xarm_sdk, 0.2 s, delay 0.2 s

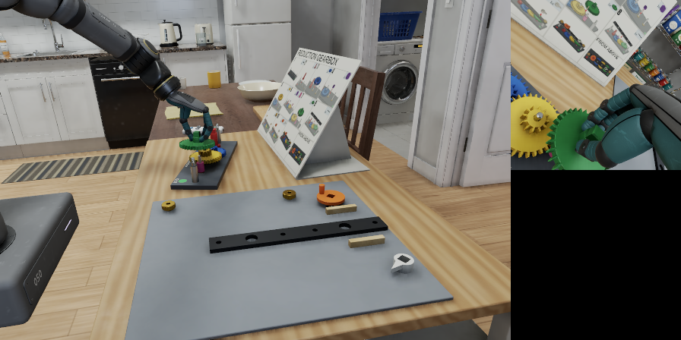R 438 305 105, 0 0 -100, 96 -26 0, 11, tips 14 25 104, 19 48 105, 5 50 104. Base. Camera 437 -544 363, 15 91 -39, 98 -18 -4
arm.set_servo_cartesian([438.4, 304.7, 104.7, -179.8, 0.0, 74.6])
arm.set_gripper_position(114)
arm.move_thumb(13.6, 25.3, 103.9)
arm.move_index(19.5, 47.5, 105.1)
arm.move_middle(4.6, 49.9, 104.4)
base.move(0.0, 0.0, 0.0)

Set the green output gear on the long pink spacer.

arm.set_servo_cartesian([440.7, 306.6, 83.7, -179.8, 0.0, 76.0])
arm.set_gripper_position(0)
arm.move_thumb(14.8, 40.7, 98.8)
arm.move_index(17.8, 39.3, 102.1)
arm.move_middle(4.6, 43.0, 101.7)
